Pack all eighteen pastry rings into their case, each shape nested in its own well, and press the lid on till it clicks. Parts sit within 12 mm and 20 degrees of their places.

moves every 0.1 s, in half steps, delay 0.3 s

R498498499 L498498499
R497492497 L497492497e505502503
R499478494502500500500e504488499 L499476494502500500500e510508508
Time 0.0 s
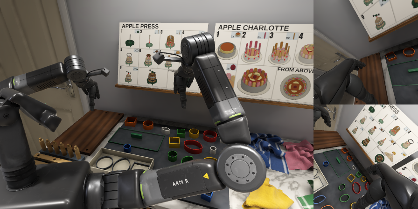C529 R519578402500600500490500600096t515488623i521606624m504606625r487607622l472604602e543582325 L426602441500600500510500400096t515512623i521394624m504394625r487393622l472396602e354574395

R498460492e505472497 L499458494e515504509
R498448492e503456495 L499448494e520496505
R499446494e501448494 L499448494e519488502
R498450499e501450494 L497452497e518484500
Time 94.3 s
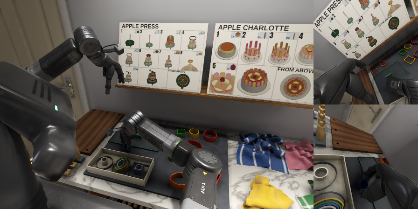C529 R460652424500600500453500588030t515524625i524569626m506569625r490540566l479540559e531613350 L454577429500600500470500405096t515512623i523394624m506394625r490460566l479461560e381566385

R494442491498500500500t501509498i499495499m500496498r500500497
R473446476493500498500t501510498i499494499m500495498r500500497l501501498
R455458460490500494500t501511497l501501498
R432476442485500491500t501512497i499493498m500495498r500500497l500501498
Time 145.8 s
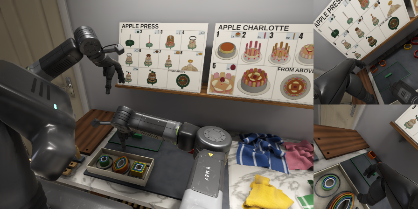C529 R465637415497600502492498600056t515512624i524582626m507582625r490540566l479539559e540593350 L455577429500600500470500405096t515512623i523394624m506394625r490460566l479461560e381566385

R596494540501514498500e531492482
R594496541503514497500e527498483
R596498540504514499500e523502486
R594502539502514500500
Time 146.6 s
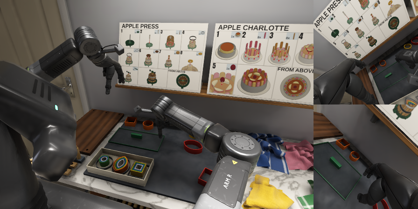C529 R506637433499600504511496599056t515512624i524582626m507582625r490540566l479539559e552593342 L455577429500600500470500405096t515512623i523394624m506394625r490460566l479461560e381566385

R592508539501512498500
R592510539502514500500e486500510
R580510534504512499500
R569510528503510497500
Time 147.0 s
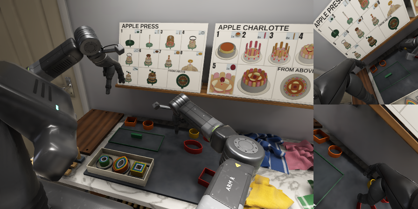C529 R527638442501600506521494598056t515512624i524582626m507582625r490540566l479539559e552595342 L455577429500600500470500405096t515512623i523394624m506394625r490460566l479461560e381566385

R546516520501506498500
R528520512502504500500
R511518503
R502512500
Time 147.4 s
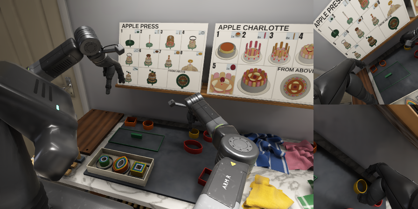C529 R543641449502600506528493596056t515512624i524582626m507582625r490540566l479539559e548595345 L455577429500600500470500405096t515512623i523394624m506394625r490460566l479461560e381566385

R500504498
hold
hold
hold
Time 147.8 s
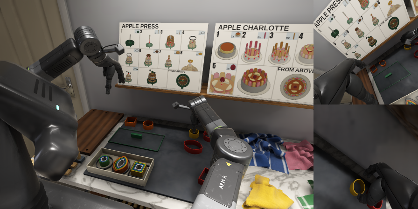C529 R546645451502600507529493595056t515512624i524582626m507582625r490540566l479539559e547597345 L455577429500600500470500405096t515512623i523394624m506394625r490460566l479461560e381566385

R499512496
R499524496500502498500
R499530496
R500524498500500500500
R500516498
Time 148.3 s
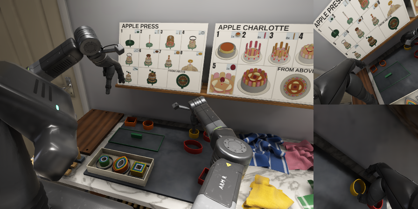C529 R546647451502600507530493595056t515512624i524582626m507582625r490540566l479539559e547599345 L455577429500600500470500405096t515512623i523394624m506394625r490460566l479461560e381566385

R500506498
hold
hold
R499498496
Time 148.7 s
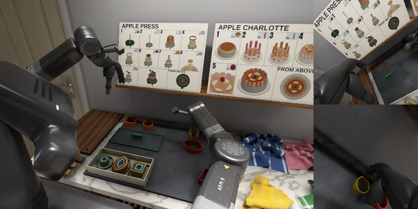C529 R546652451502600507530493595056t515512624i524582626m507582625r490540566l479539559e547601345 L455577429500600500470500405096t515512623i523394624m506394625r490460566l479461560e381566385

hold
Rt500503500i500498500m500497500
R500498498t500505500i500496500m500495500
R500500498i500495500m500495500
Rt500504500i500495500m500495500
Rt500504500i500494500m500495500
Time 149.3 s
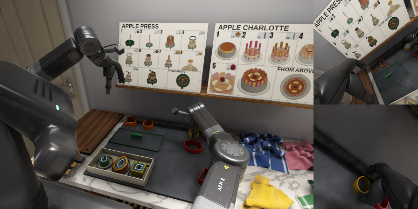C529 R546652451502600507530493595055t515512624i524582626m507582626r490540566l479539559e547601345 L455577429500600500470500405096t515512623i523394624m506394625r490460566l479461560e381566385

Rt501502500i500498500m500499500
R499496496t501510499i499496499m500497499r500500499l500500499
R499482496t502517497i499493498m499494497r500500497l500500497
R500464498t501518497i499492499m499492498l501500497
R497448497t501518497i499490499m500491498r500500497
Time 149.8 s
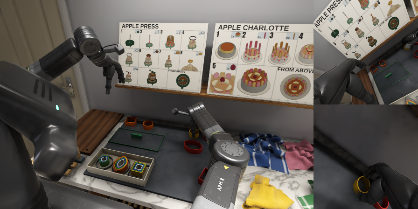C529 R546652451502600507530493595046t515515625i524576626m507576626r490540566l479539559e546601345 L455577429500600500470500405096t515512623i523394624m506394625r490460566l479461560e381566385

R490442492500498500500r500500497l501501498
R471446484499496502500i499490498l500500498e509470496
R449458477499494502500r500500497l500500498
R428470468497490503500l500500498
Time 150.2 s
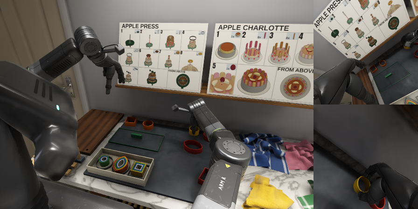C529 R545645450502600507530493595044t515517624i524576626m506575625r490540562l479539556e548597345 L455577429500600500470500405096t515512623i523394624m506394625r490460566l479461560e381566385

R414482459497488503500r500501497l500501498
R405484457497486503500
R405486455495486503500
R403488458495486505500r499501499l500501499e497490503
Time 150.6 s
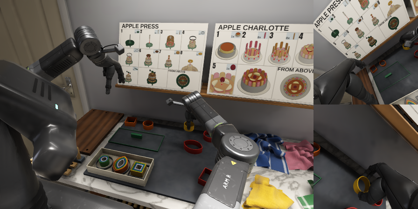C529 R533637445500600505524495597044t515517624i524576625m507575625r491540559l479540553e551593343 L455577429500600500470500405096t515512623i523394624m506394625r490460566l479461560e381566385

R405490457495486505500
R405492457495486503500
R405492457495486503500r500501499l500501499
R405494457495486503500
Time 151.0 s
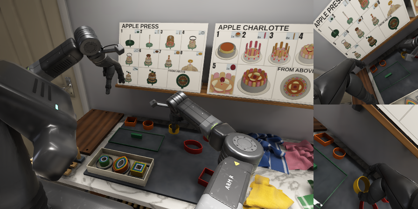C529 R513635436497600503515498599044t515517624i524576625m507575625r490541557l478541552e551592343 L455577429500600500470500405096t515512623i523394624m506394625r490460566l479461560e381567385

R405498457495486503500
R405500457495486503500
R405500457495488503500e465496519
R403502458495486503500e462494520
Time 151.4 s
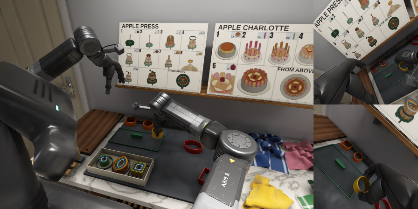C529 R495634429495600499506501600044t515517624i524576625m507575625r490542556l478542551e548592345 L455577429500600500470500405096t515512623i523394624m506394625r490460566l479461560e381566385

R405504457497486503500
R407508457497486503500
R407508457495486503500
R407508457494486501500
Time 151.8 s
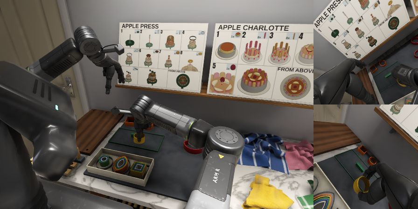C529 R472635419494600495494505600044t515517624i524576625m507575625r490542556l478542551e539592350 L455577429500600500470500405096t515512623i523394624m506394625r490460566l479461560e381566385

R409508458494488501500
R421510464497490503500e450502514
R435510469497490503500
R458510479
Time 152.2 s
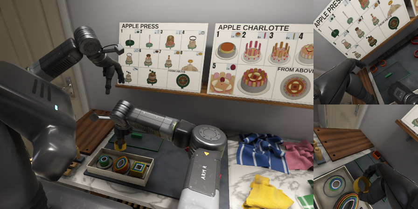C529 R451637410493599490484508598044t515517624i524576625m507575625r490542556l478542551e528593354 L455577430500600500470500405096t515512623i523394624m506394625r490460566l479461560e381566385

R478512487498496500500
R492510494
R499508496
R501504498
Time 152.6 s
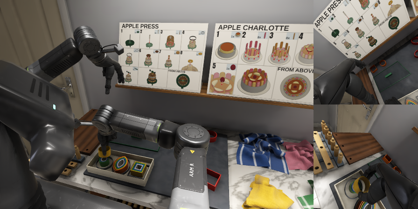C529 R439640405493599488479510597044t515517624i524576625m507575625r490542556l478542551e522594356 L454577429500600500470500405096t515512623i523394624m506394625r490460566l479461560e381566385

hold
hold
R501498498
hold
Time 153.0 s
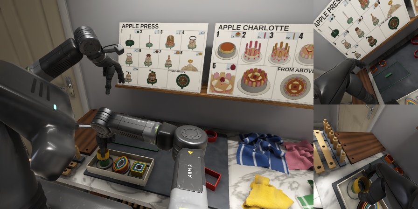C529 R438642404493599487478511597044t515517624i524576625m507575625r490542556l478542551e521595356 L455577429500600500470500405096t515512623i523394624m506394625r490460566l479461560e381566385

hold
hold
hold
R503498497
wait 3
R502500500
R502504501500500498500
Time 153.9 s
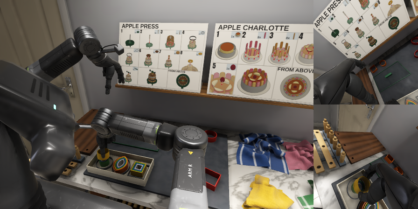C529 R439642404493599487478511597044t515517624i524576625m507575625r490542556l478542551e521595356 L455577429500600500470500405096t515512623i523394624m506394625r490460566l479461560e381566385

R502508501t500518496i499491499r500501500
R502508500
R501506496
R500504492
R499502488506500499500
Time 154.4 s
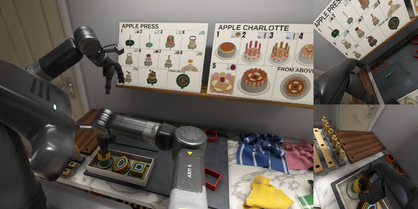C529 R439644405494599487478512597044t514517624i524576625m507575625r490543556l478542551e521596356 L454577430500600500470500405096t515512623i523394624m506394625r490460566l479461560e381566385

R499502488516500496500
R497504488523500492500
R498508490525500492500
R498510490521500493500
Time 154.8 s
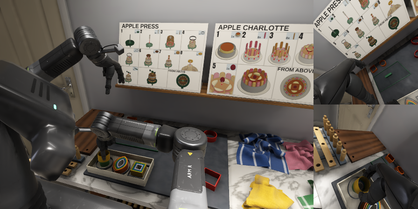C529 R438645404495600492478507597044t514517624i524576626m507575625r490543556l478542551e521596356 L455577430500600500470500405096t515512623i523394624m506394625r490460566l479461560e381566385

R501510494512500497500t502518497
R501508496
R503510497
R501510496e500518498
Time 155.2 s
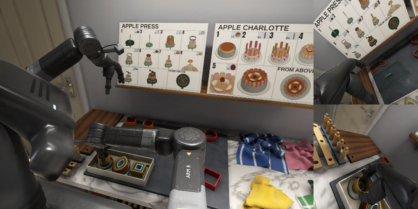C529 R438647403500600506479495598044t514517624i524576626m507575625r490543556l478542551e521596356 L454577429500600500470500405096t515512623i523394624m506394625r490460566l479461560e381566385

R501508496e500520498
R501508496e500518498
R501510498e500516498
R501506498e500514498
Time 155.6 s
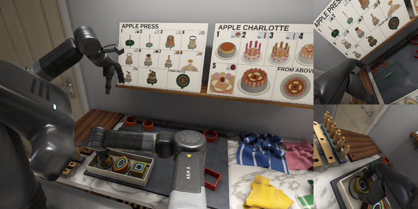C529 R438650403499600506478494597044t514517624i524576626m507575625r490543556l478542551e521599355 L455577430500600500470500405096t515512623i523394624m506394625r490460566l479461560e381566385

R501502498
hold
Rt503518497
Rt503517497i499492498m499493498
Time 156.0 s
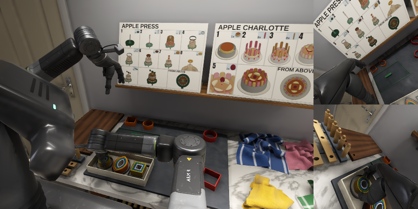C529 R438652403499600506478494597044t514517624i524576626m507575625r490543556l478542551e521603355 L455577430500600500470500405096t515512623i523394624m506394625r490460566l479461560e381566385

Rt501507499i500496499m500497499
Rt499500500i500501500m501500500
R501500498t499499500m500501500
Rt499499500i500502500m500502500
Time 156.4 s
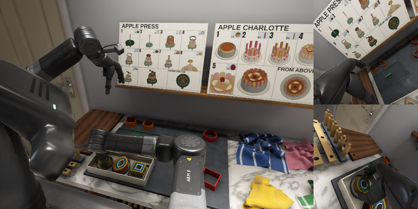C529 R438652402499600506478494597044t515517624i524576625m506575625r490543556l478542551e521603355 L455577429500600500470500405096t515512623i523394624m506394625r490460566l479461560e381566385

Rt499498500i500502500m500502500
Rt500496500i500504500m500504500
R501488498t500491500i500509500m500509500r500498503l501498502
R501476498t501491500i500510500m500511500r500498506l501497504
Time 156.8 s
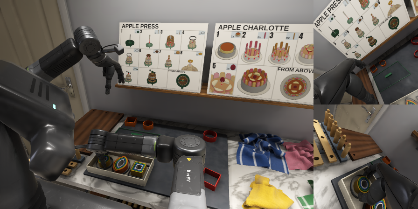C529 R438652402499600506478494597049t514514624i524579625m507578625r490543556l478542551e521603355 L454577429500600500470500405096t515512623i523394624m506394625r490460566l479461560e381566385

R504464499r500498506l500499504
R508456500r500500502l500499503
R526456504500504500500r500500502
R549460508500510500500r500500502l500500502
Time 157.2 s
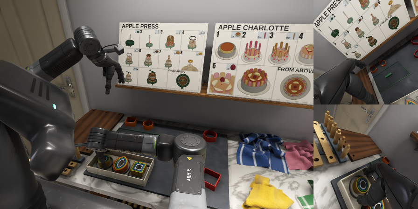C529 R438649402499600506478494597067t514506624i524588625m507588625r490541560l479540554e521602355 L454577430500600500470500405096t515512623i523394624m506394625r490460566l479461560e381566385

R578472514498516499500l500500502e550480488
R599480519498520500500r500500502e562484483
R611486522498522500500r500500502l500500502e567490477
R611488522498524500500e564494474
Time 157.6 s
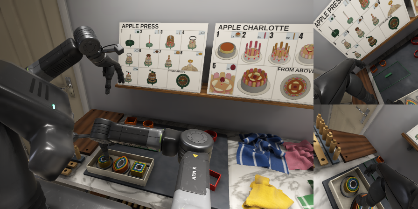C529 R448640405500600506485494599071t515504624i524589625m507590625r490541564l478540557e528596354 L454577429500600500470500405096t515512623i523394624m506394625r490460566l479461560e381566385

R609488523498524500500l501500501e559494471
R608490521498522499500l501500501e556496470
R611494522498522499500e554498468
R611496522498522500500e550498469
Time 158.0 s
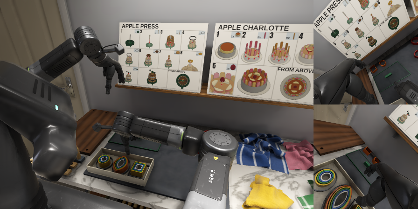C529 R469638409500600504500496600071t515504624i524589625m507590625r490541565l478540559e539595350 L455577430500600500470500405096t515512623i523394624m506394625r490460566l479461560e381566385

R611498522498524500500e548500468
R612500522500524500500e542500469
R611502522500522500500
R611506522498522500500
